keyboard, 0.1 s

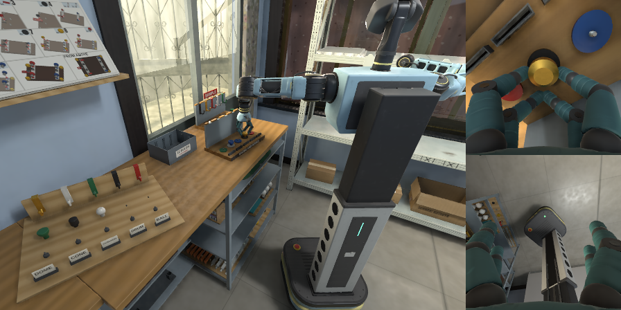R 849 405 1195, 0 100 0, 74 0 -67, 112, tips 19 -66 131, 19 66 131, -19 66 131, -19 -66 131. L 71 622 1308, 0 100 0, -96 0 -28, 30, tips 19 23 130, 19 -23 131, -19 -5 130, -19 5 130. Base. Camera 676, 0 52 86, 100 0 0

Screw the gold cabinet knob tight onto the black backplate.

L> d3 e11 x16
